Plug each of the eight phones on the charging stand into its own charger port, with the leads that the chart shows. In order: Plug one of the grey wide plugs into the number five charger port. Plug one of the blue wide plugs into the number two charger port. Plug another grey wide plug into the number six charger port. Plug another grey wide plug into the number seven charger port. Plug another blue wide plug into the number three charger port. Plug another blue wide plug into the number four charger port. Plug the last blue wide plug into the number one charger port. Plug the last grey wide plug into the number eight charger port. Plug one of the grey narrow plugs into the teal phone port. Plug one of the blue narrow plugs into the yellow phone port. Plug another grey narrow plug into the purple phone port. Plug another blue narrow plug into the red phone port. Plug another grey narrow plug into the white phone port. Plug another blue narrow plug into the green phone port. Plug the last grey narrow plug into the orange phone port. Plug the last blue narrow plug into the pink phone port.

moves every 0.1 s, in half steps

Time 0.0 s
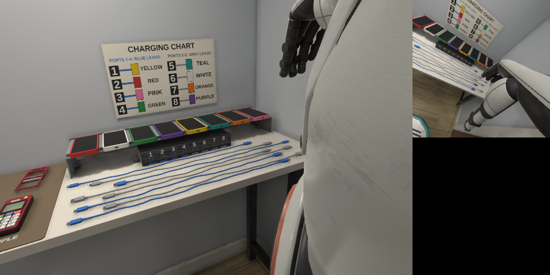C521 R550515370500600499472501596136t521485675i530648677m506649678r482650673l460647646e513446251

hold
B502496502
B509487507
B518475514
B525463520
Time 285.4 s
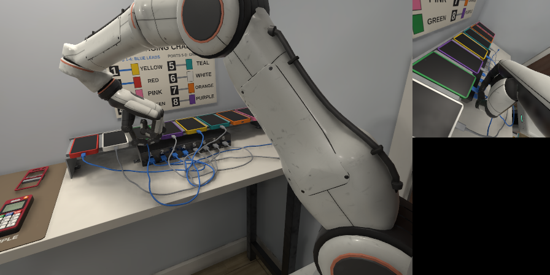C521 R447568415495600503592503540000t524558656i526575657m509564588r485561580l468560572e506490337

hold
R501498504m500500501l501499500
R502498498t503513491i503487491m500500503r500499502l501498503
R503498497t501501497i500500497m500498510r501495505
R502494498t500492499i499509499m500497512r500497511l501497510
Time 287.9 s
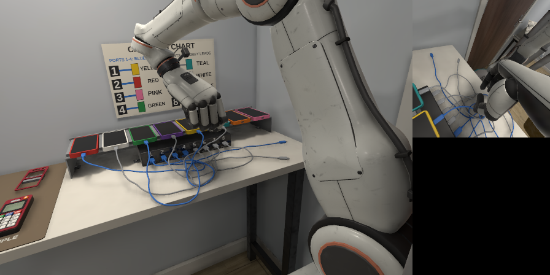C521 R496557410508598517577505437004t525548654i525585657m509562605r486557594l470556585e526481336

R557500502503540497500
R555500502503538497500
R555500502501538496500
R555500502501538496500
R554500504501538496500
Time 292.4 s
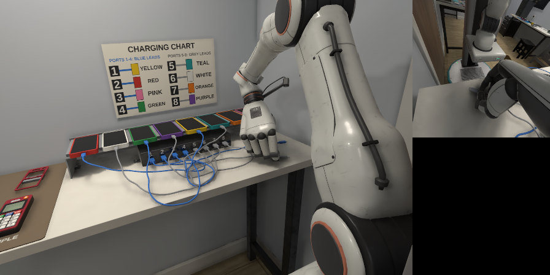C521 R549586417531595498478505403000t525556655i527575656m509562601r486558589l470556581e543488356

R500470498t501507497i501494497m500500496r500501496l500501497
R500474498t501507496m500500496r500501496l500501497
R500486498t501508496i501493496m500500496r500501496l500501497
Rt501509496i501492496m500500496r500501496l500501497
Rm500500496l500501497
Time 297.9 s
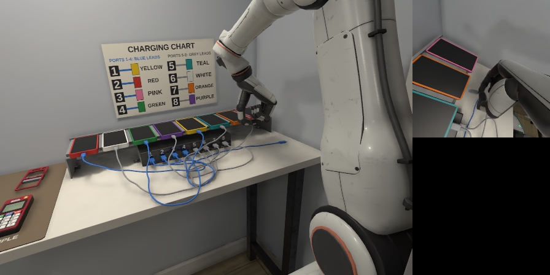C521 R532569450483598506595514529000t520557655i527573657m509562598r486558587l470557579e541478334

R496500499505516477500
R496500499505516479500
R496500499507516477500m499500501l500500501
R496500499505516477500r500500501
R496500499504514480500
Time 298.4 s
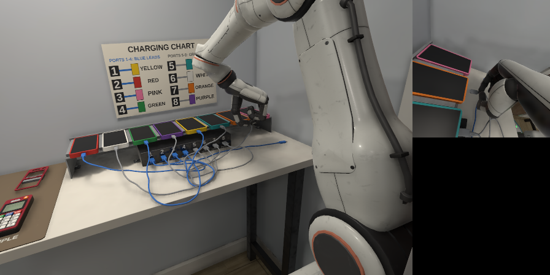C521 R532569450503599512599495516000t520557655i527573657m509562599r486558588l469557580e536480339

R498500502503508488500m500500501
R500500500
R502500498
hold
Rm500500499r500500499l501500499
hold
R502498498
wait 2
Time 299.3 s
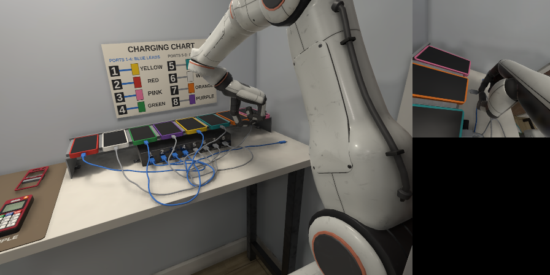C521 R532569451509599513599489512000t520557655i527573657m509562599r486558587l470557579e534481341

R502498498
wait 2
R500498502
R496498507
R496498507
R499498504
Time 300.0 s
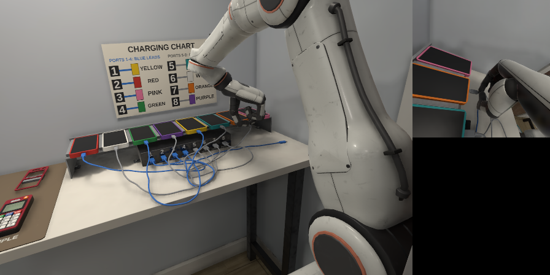C521 R532569452509599513599489512000t520557655i527573657m509562599r486558587l470557579e533482343

R499496504m500500499r500500499
hold
R499498504r499500500
Rm500500501r500500501l500500501
hold
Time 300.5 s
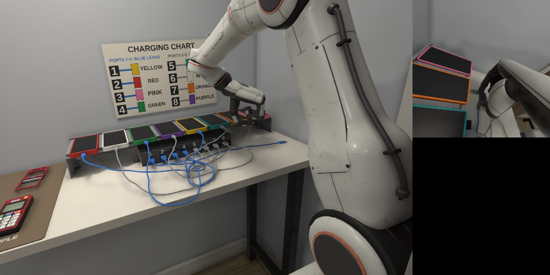C521 R532569452509599513599489512000t520557655i527574657m509562598r486558587l470557579e533482343

Rm500500502r500500501
R500496502
R500496498
R503498495500500498500
R505500497501500496500r500500501l501500501
R502502498503500495500
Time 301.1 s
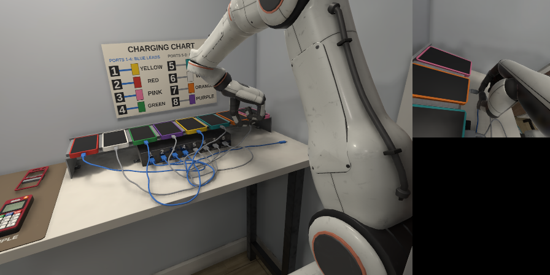C521 R532569452510599513598488513000t520558655i527574657m509562600r486558589l470556580e533482343

Rl501500500
R500500500m500500499r500500499l500500499
R500498502r500500498
R499498504m500500498l500500499
R499496504m500500499
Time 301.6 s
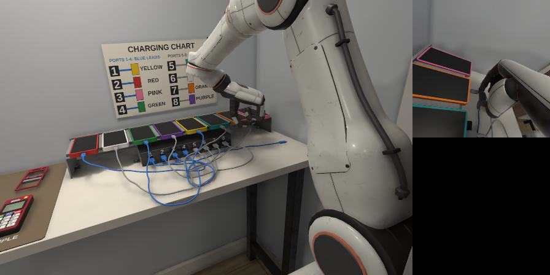C521 R532570452512598514598486512000t520558655i527574657m509562598r486558588l469556580e533482343

R499496506
Rm500500501
Rr500500501
R498498502500500500500m500500501l501500501
Rm500500501
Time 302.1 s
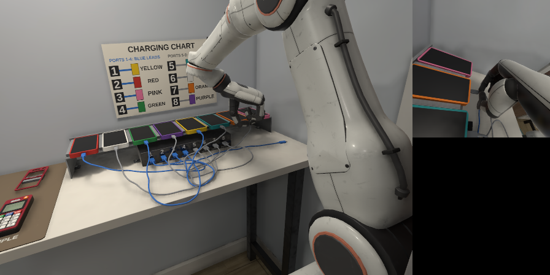C521 R532569453512598514598486512000t520558655i527574657m509562599r486558588l470556580e533483343

hold
R500496502500500498500m500500501
R498496502
R497498503499500504500
R497498505497500505500
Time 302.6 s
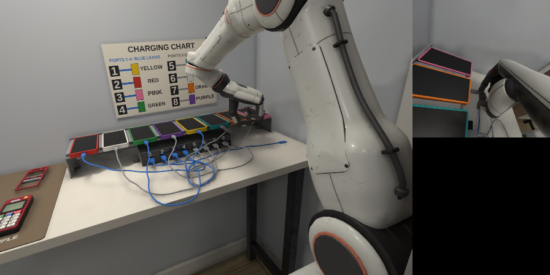C521 R532569453512598514598487512000t520558655i527574657m509562600r486558588l470556580e532483344

R497496505501500496500
R493498505507500485500
R492498506503498495500t505506497i501494497
R496498509496498507500i501493496m500500499
Rt505507497r500500499l500500499
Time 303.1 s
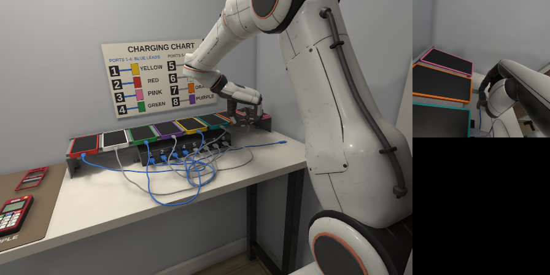C521 R531569454513598514598485512000t520558655i527574658m509562600r486558588l470556580e532483345

R499496506502500500500t505508496
R497496505i501492495m500500499r500500498
Rt505509496i501491495m500500498l500501499
Rt506509495
Rt506510495i502490494r500501499l501501499
Rl501500499
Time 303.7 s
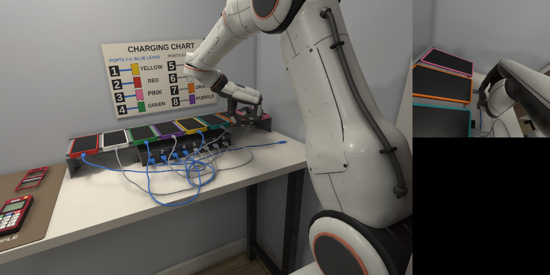C521 R531569454513598515598485512000t520558655i526574658m509562597r486558586l469557578e532483345

R500498500t505506496i501495496m500500501r500500501l501499501
R502498498t505497498i500504498m500500503r500500503l501498504
R502498498t505491500i499510499r499501505l500499506
R502496498t504491500i499510500m499500503r499501504
R503484495t503492501i499507501m499500503r500500503
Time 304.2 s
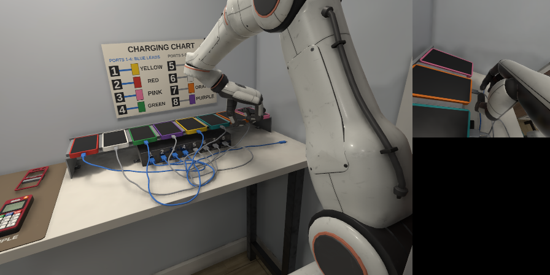C521 R531569453513598515598485512001t523550654i526584656m509562601r485559591l469556584e532483344

R504470491i500502501m500500503
R511456478500504500500t501498500m500500503r500499501
R519452469500512502500t499501500m500500503r500499501
R524462475502522502500t499502500r500499501
R524480485503532505500r500499501
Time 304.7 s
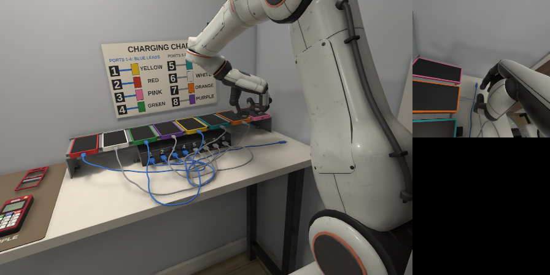C521 R535559448513598515599486500004t524548655i526585657m509561605r486558593l469556584e534481340

R523494491503538505500
R522496493503538505500
R522498495503538505500
R519498496505538503500
R519500496505538503500
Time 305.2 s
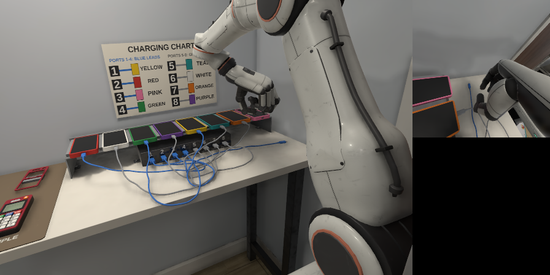C521 R540558447515598515593492465004t524549655i526585657m509561605r486557594l470556584e534484347

R519500496505536503500
R519500498505536503500
R519500498506536501500
R519502498506536501500
R519504498506538501500
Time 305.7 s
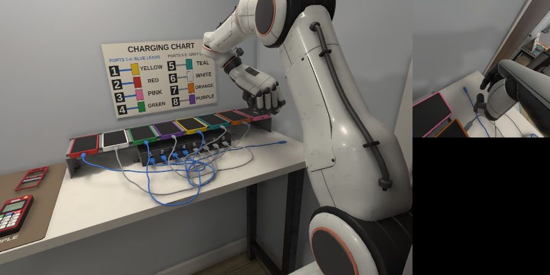C521 R546558447518597516575497434004t524549655i526585657m509561605r486557594l470556584e534488355

R519508498506538501500
R519510498506536501500
R519514498506536499500
R520520500506536499500
R518530500506536499500
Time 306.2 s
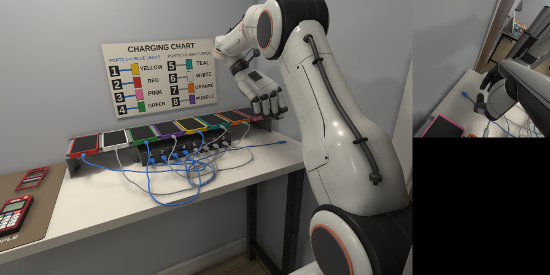C521 R551562447524596514548501412004t524549655i526585657m509561605r486557594l470556584e536494362

R518538500506536499500
R518554502507534497500
R516564504504528499500
R512562503502520498500
R508546502502510500500
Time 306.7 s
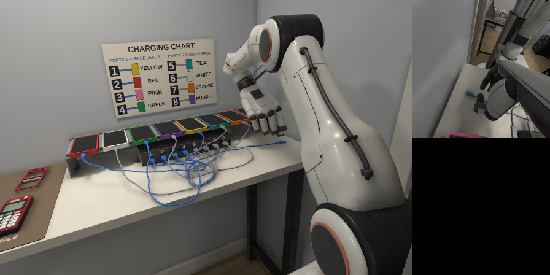C521 R555578447530595511524504403004t524549655i526585657m509561605r486557594l470556584e539500370

R502524498502504500500
hold
hold
hold
hold
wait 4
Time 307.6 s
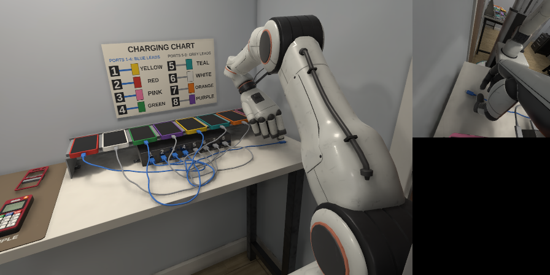C521 R555580447529595511523505403004t524549655i526585657m509561605r486557594l470556584e539501370

R507522504
R513544505
R513546505
R508526502
R504510499
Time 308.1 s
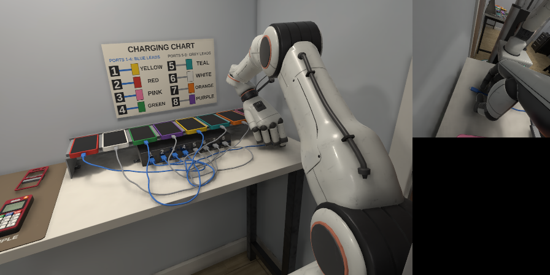C521 R557587448530595511522504403003t524549655i526584656m509561605r486557594l470556584e540503373

Rt500502500i500498501
R502508500t500504500i500497501
Ri500497501
Rt500503500i500497501
Rt500503501i500497502
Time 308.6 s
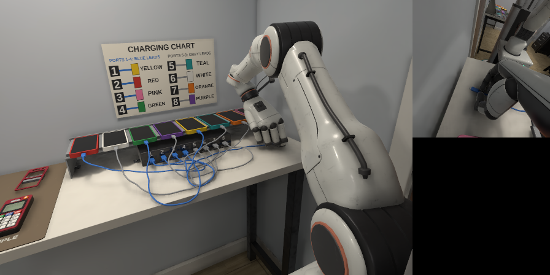C521 R558588448530595511523505403000t525553654i527580655m509561605r486557594l470556584e540503373

Ri500497502
Rt500503501i500497502
Rt499503500i500496501
Rt499499500i499500500
Rt500507497i501493497m500500498r500500498l501500499
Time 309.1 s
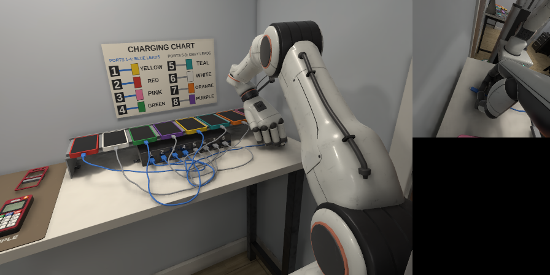C521 R558588448530595512523505403000t525556654i527575656m509561605r486557594l470556584e540503373

Rt501509496i502492496m500500495r500500496l501500496
R500500498i502491496r500500496
R500492498t501510496m500500495r500500496l500500496
R500484498t501511495i501490495m500500496r500500496l500501497
R500476498t501512494i501489494m500500496r500501496l500501497
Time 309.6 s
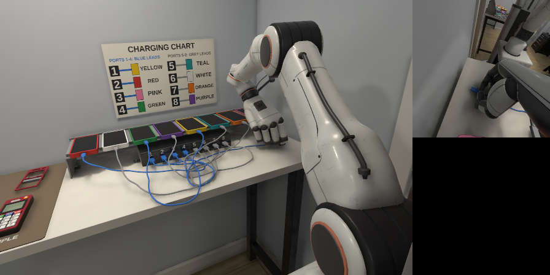C521 R558586449529595511523505403000t525557654i527575656m509562598r486557588l470556579e540503372

R500472498t501510495i501490495m500500496r500501496l501501497
R500472498t501508496i501492496m500500496r500501496l501501497
R500480498t501509496m500500496r500501496l500501497
Rm500501496l500501497
Rr499501497l500501498
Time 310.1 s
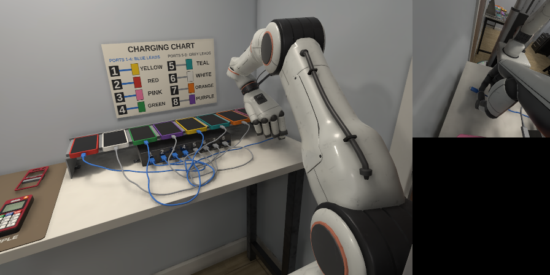C521 R558581448529595512523505403000t524557655i527574656m509562592r486558582l469558574e540501371

Rm500502498r499502498
R500498498500498500500m500501498l500501499
R500492498502486502500r500502499
R501488496501472504500
R501484494499464504500t502510495i502491495
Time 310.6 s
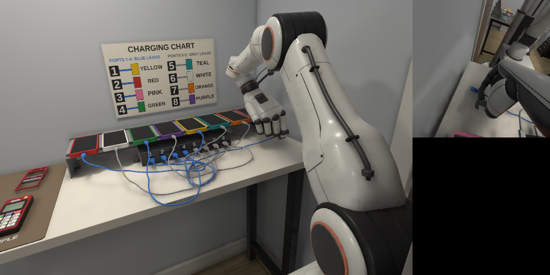C521 R558580449526595515533506406000t524557655i526575657m509564589r486561580l469560572e540498368

R503484495499462504500t502512494i502489494
R505484497499464504500t502514493i503487493
R505484497499464504500t502516491i503485491
R503484497499464504500t502518490i501483489
R501484496499464504500i499485490
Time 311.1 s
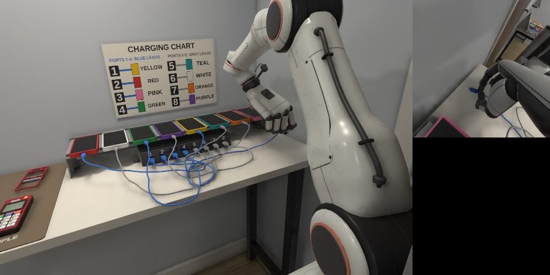C521 R558577448516596521563507423000t523557655i529573656m509564589r486561580l469560572e540490358

R503484497499464504500t504518490i501484490m500500501
R505484497497464503500t505519489i503483489
R504486499497464503500t506520489
R502486500497464503500i504482488
R502486498498466502500
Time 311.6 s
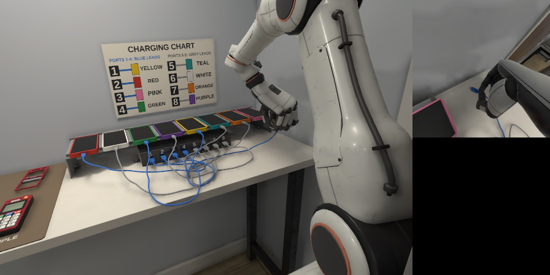C521 R558573449504598522586508449000t521557655i527574657m509564589r486561580l469560572e542484348

R502484498498466502500t506520488
R502486500497464503500m500501500
R502486502497464503500
R503486503498464502500
R502486502498464502500
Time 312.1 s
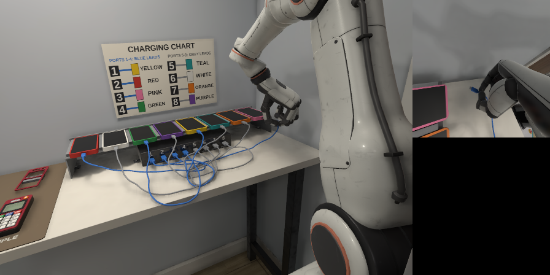C521 R558570449495598518598509480000t521557655i527574657m509564589r486561580l469560572e544480340

R501488504498464502500
R501490506498464502500
R498490508498466502500
R498494510496464501500
R494496517496464501500
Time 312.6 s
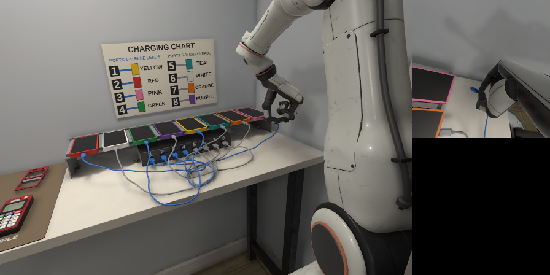C521 R557568451488599511598511514000t522557655i527574657m509564589r486561580l469560572e545478334

R493498523498464502500
R490500526498468500500
R487500530498472500500
R488500526500482500500
R492500519
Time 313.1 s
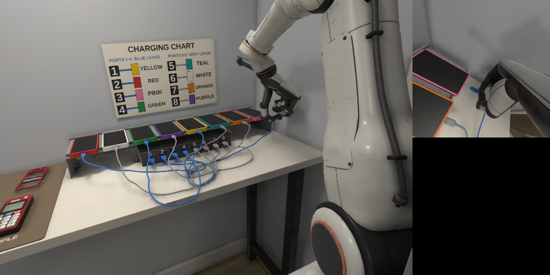C521 R554569458486599503591512540000t522557655i527574657m509564589r486561580l469560572e546479337

Rt505519490i503483490m500500499
R498498502t505514492i503487492r499501499l500500499
Rt504510495i502491495m500500498r499501498
Rt503507496i501494496m500500501r499500500l501500500
Rt503505497i501496497m500499504r500499503l501499503
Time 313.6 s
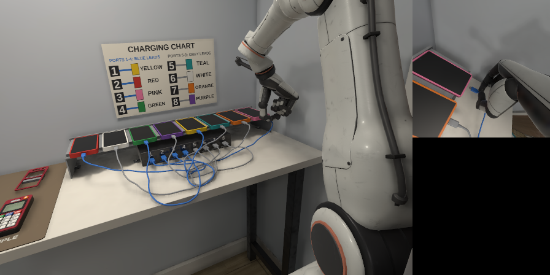C521 R553569459486599504591512540000t522557656i527574657m509564588r485561579l468560571e545479338

Rm500498506r500498505l502498504
R500498498500502490500t503506497m500499506r500498505l501498504
R498498500502506480500
R496500501504506474500t503507497i501494497m500500501r500500501
R496502501501506476500t503508497i501493497
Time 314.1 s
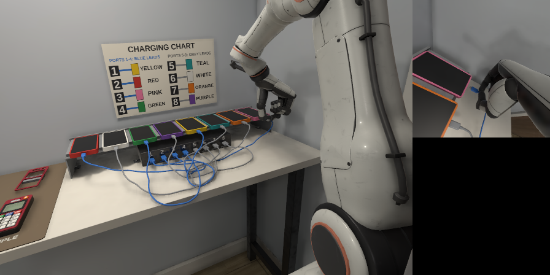C521 R554569460498600506593500538000t522557655i527574657m509563595r485559585l469557576e543479340

R498502500502504484500t503508496
R500500500t503509496i501492496
Rt504509495
Rt504510495i502491495m500500499r500500499l501501499
Rm500501497r500501497l501501498
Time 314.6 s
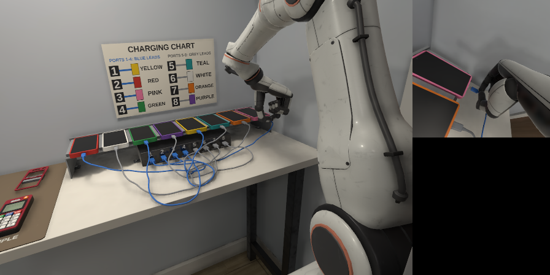C521 R554569460505600506593493536000t522557656i527574657m509562594r486559584l469558576e542480341

R498496500m500501496r500501496l500501497
R495496503t504511494r500501497
R495496503m500501498r500501498l500501498
R497498503r500501498
R499498504m500500499
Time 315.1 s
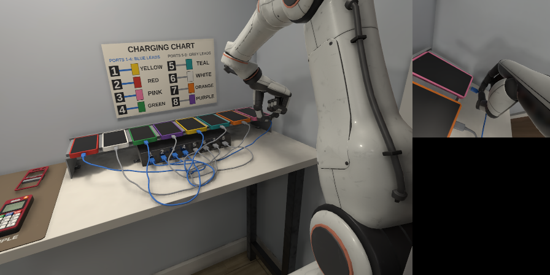C521 R553569461505600506593493536000t522557656i527574657m509564590r486561580l469559572e541481342

R499500504
R499498504t504512494i502490494
R497496505t504514493i502488493
Rt504516491i502486491
Ri502485491
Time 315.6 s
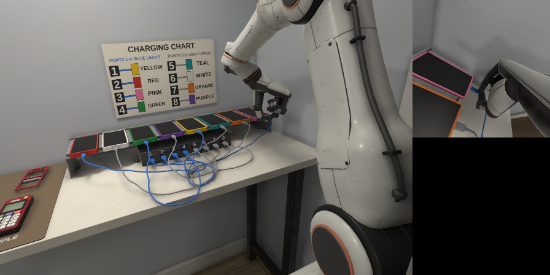C521 R553569461505600506593493536000t522557656i527574657m509564589r486561579l469559572e541481343

Rt505517490i503484490
Rt505518490m500500501r500500501l501500501
R499496504500500500500i504483489
R500496500t506519489
R503498497
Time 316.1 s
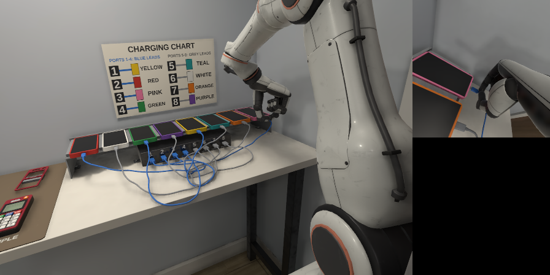C521 R553569461505600506593493536000t521557656i526574657m509564590r486561581l469559573e541481343

R505500497t506520488i504482488
R505502497t506519489i504483489m500500499r499500499
R502502498t505514492i503487492r499501498l500500499
R500500502t504511494i502490494m500501498
hold
